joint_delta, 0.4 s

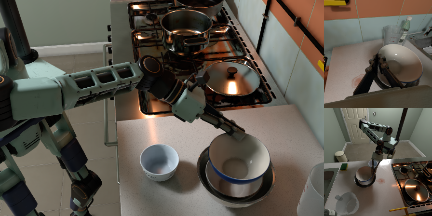R joints 34 74 81 115 38 -54 68, 660 251 1063, 80 33 -51, 51 -82 28, 4. Torso joints 421. Camera 868 -337 1705, -44 58 -68, 79 61 0

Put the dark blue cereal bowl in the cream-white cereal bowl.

R484533462500439485520496
